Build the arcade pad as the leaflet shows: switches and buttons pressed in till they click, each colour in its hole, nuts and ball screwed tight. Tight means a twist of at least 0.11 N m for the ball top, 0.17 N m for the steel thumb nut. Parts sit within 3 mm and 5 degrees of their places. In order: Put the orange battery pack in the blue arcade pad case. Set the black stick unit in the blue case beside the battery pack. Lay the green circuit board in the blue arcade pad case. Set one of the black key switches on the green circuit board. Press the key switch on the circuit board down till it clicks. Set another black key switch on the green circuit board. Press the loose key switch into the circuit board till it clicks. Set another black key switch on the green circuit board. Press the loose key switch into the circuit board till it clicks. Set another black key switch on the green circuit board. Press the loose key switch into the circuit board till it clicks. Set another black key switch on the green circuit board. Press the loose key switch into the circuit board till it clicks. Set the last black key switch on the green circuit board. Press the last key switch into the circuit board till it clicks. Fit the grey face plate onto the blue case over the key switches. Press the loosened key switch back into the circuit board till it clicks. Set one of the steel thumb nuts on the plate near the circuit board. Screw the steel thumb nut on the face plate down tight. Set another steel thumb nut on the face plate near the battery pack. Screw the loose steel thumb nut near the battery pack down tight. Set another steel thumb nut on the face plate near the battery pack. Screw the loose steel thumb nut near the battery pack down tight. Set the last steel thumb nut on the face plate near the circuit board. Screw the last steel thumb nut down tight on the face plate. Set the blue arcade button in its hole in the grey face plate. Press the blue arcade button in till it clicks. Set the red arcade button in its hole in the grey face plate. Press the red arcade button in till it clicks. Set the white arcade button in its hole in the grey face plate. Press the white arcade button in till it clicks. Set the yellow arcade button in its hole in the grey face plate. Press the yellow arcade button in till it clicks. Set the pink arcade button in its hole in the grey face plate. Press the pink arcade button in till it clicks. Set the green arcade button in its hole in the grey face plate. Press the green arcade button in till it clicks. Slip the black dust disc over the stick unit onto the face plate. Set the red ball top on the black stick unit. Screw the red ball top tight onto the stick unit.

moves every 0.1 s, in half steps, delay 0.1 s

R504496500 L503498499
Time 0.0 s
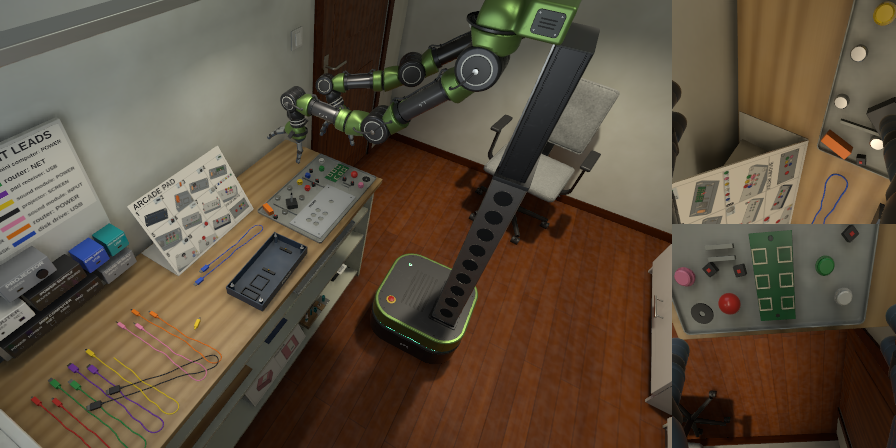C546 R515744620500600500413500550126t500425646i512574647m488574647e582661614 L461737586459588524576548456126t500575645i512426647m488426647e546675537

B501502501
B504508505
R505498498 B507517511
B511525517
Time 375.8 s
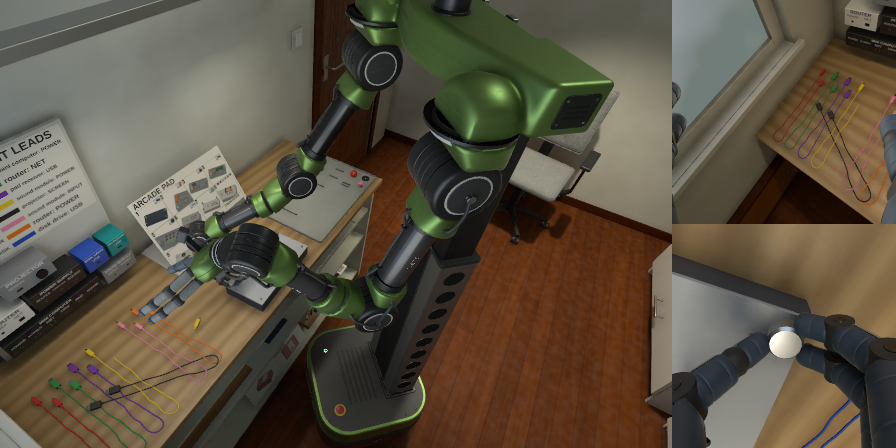C546 R426780449499600501401499515015t500482644i512515646m488515645e481681473 L422665362419553475493534594126t500575645i512425647m488426646e529690374

R501498498496654500500
R500498500496654500500
R500498500497654501500
R500498500497654501500
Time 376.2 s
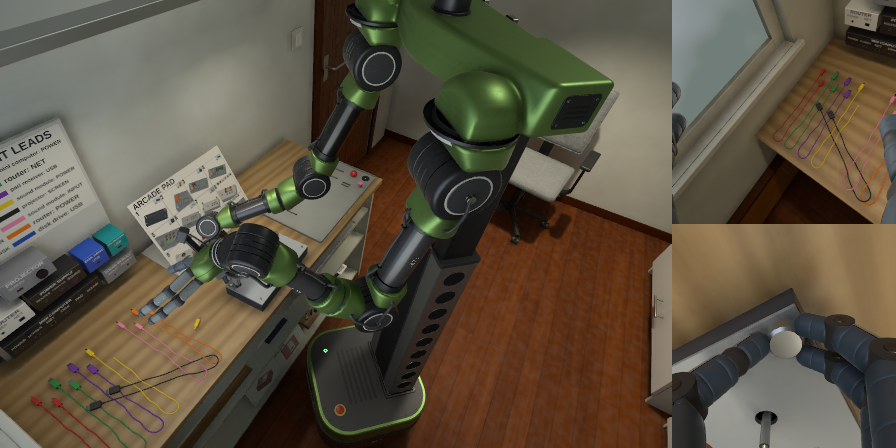C546 R426780449500600502445499583015t500483644i512515646m488515645e493687479 L422665362419553475494534594126t500575645i512425647m488426646e529690374

R500498500496654503500
R500498500496654503500
R500498500496636505500
R500498500496594505500
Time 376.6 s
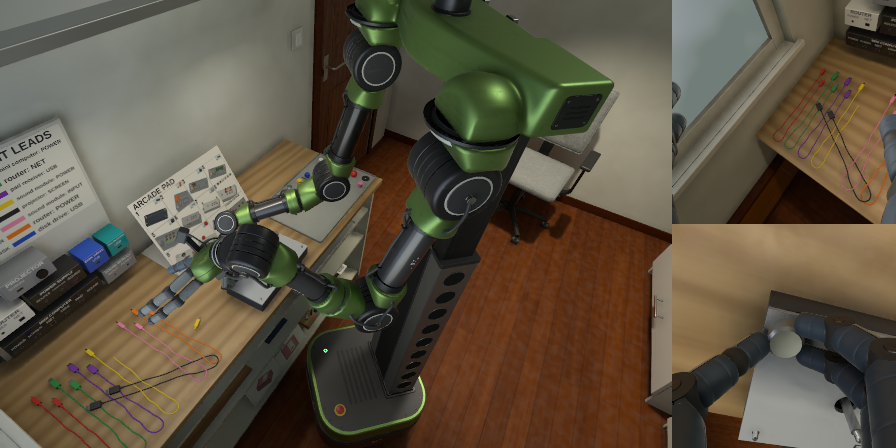C546 R426780449501600502524498597015t500483644i512515646m488515645e508691483 L422665362419553475493534594126t500575645i512425647m488426646e529690374

hold
hold
hold
hold
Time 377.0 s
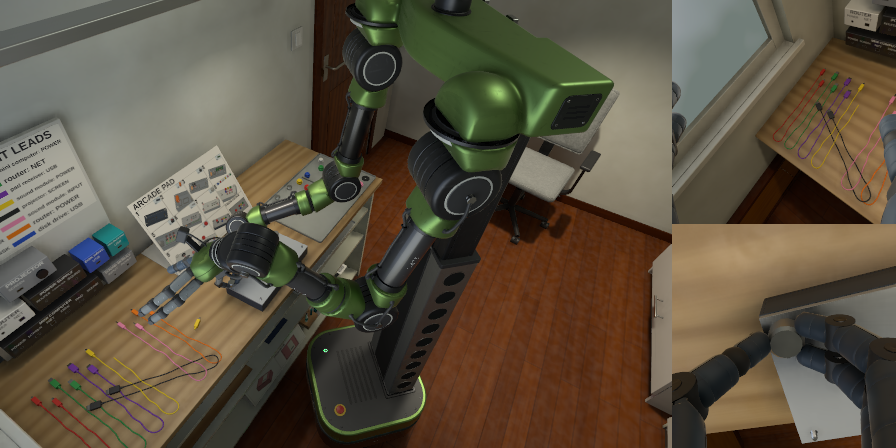C546 R425780449500600499560500580015t500483644i512515646m488515645e514692484 L422665362419553475494534594126t500575645i512425647m488426646e529690374

hold
R502496501500486500500t500508497i500494498m500495498
R502496501500468500500t500501500i500499500m500499500
R502496501500428500500t500499500i500501500m500501500
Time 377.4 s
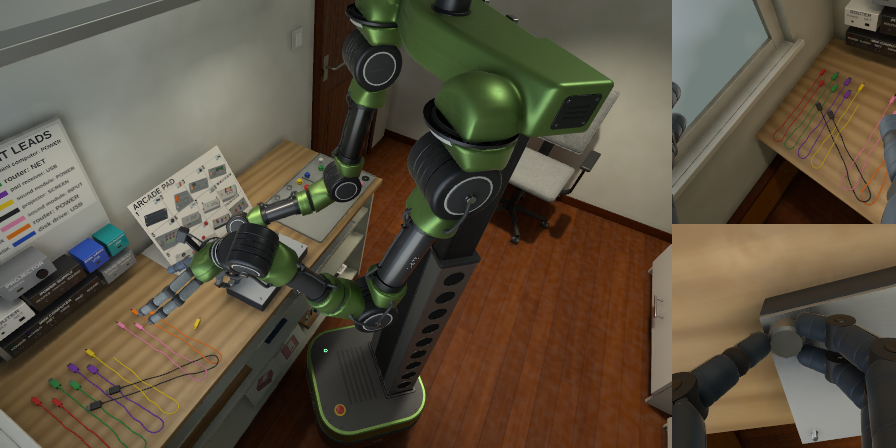C546 R425779449500600500558500581016t500483644i512516646m488516645e514692484 L422665362419553475494534594126t500575645i512425647m488426646e529690374

R502498501500390500500t500498500i500502500m500503500
R502498501500360500500t500497500i500503500m500503500
R503498499500346500500m500503500
R503496499498342499500m500501500
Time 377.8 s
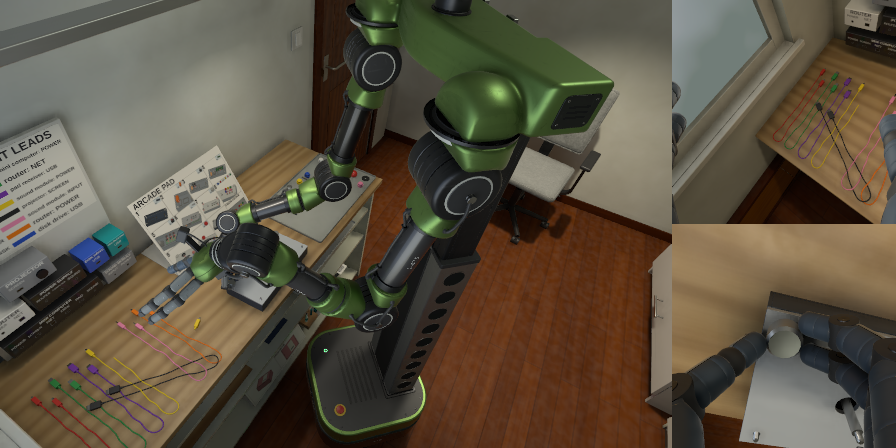C546 R426780449499600501505499600022t500479645i512518646m488518645e507691483 L422665362419553475493534594126t500575645i512425647m488426646e529690374

R503496499499340497500
R503496499499340497500i500502500m500502501
R503496499499340497500t500499500i500502500
R504496500500342496500
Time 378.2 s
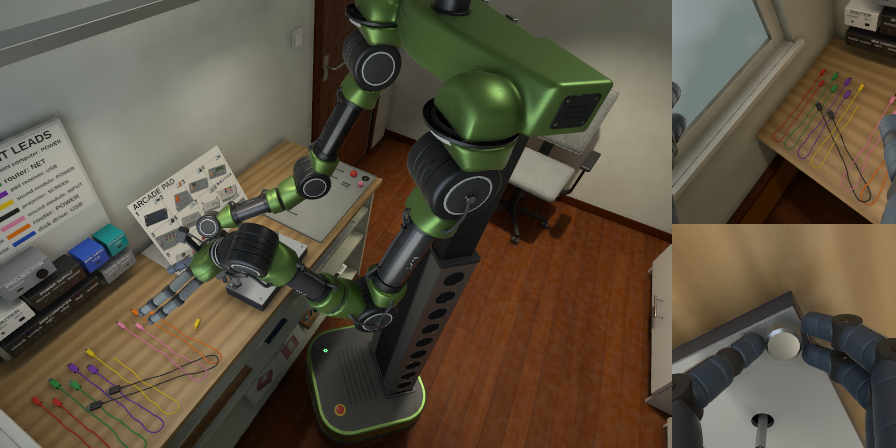C546 R425780449498600500427499568025t500478645i512520646m488520646e491686479 L422665362419553475493534594126t500575645i512425647m488426646e529690374

R504496500502340496500
R504496502504340497500t500499500i500501500m500501500
R504496502503340499500
R504496502503340499500m500502500
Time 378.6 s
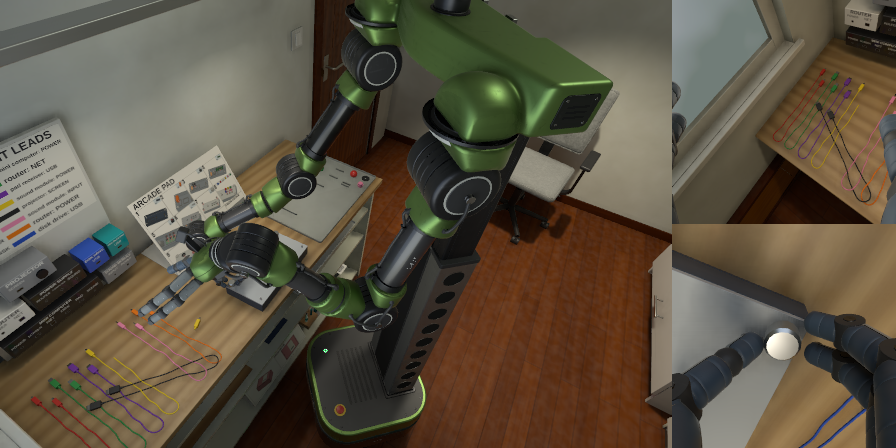C546 R425780449499600499401499489027t500477645i512522646m488521646e480680472 L422665362419553475493534594126t500575645i512425647m488426646e529690374

R504496502503340499500
R504498502504340500500
R502498501504340502500
R502498501504340502500
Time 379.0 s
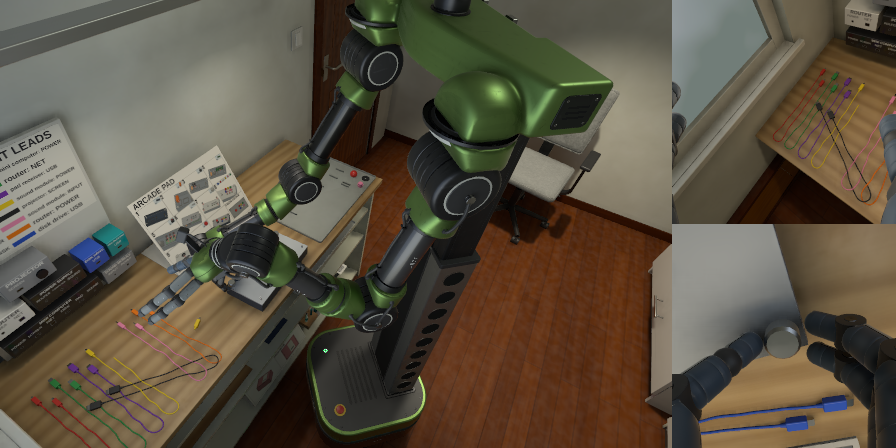C546 R425779449500600498444499417028t500477645i512522646m488523646e483681468 L422665362419553475493534594126t500575645i512425647m488426646e529690374

R501498503504340502500
R501496503504340502500
R501498503501340503500
R502498501501338503500
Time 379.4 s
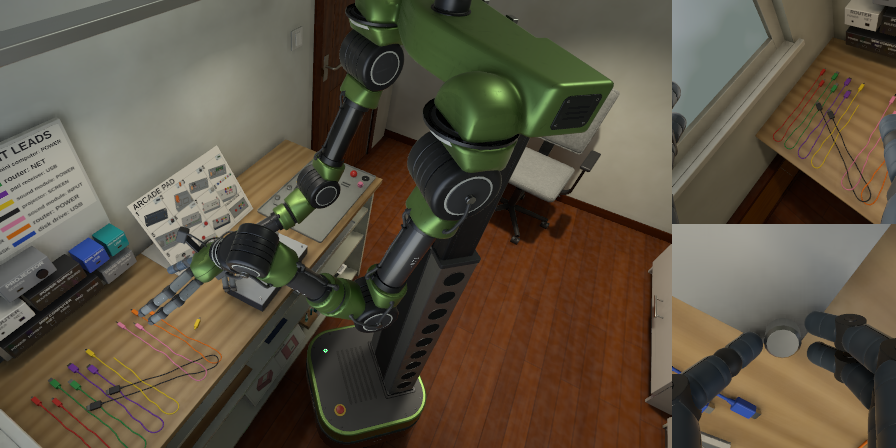C546 R425779449501600499527499404028t500477645i512522646m488523646e497687470 L422665362419553475494534594126t500575645i512425647m488426646e529690374

R502498501500340504500
R502496501500348504500
R500496500498358504500
R499498502498372504500
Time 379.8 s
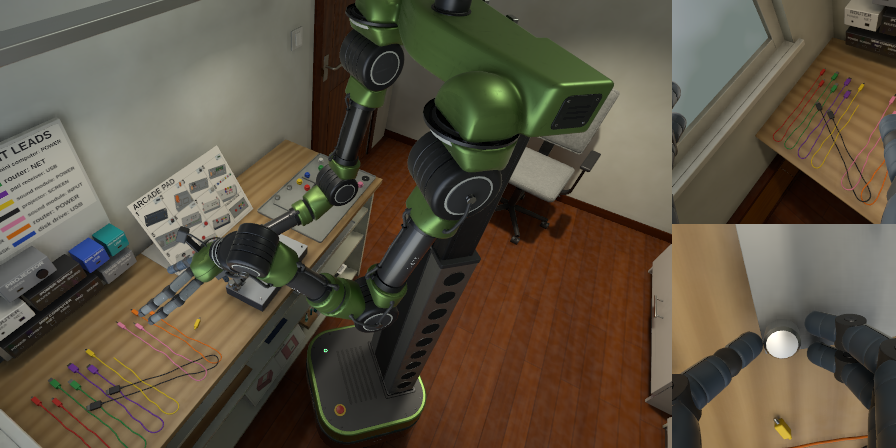C546 R426780449502600500590498457028t500477645i512522646m488523646e510691478 L422665362419553475494534594126t500575645i512425647m488426646e529690374

R497498501497384505500
R497498501497410505500
R496498500497442505500
hold
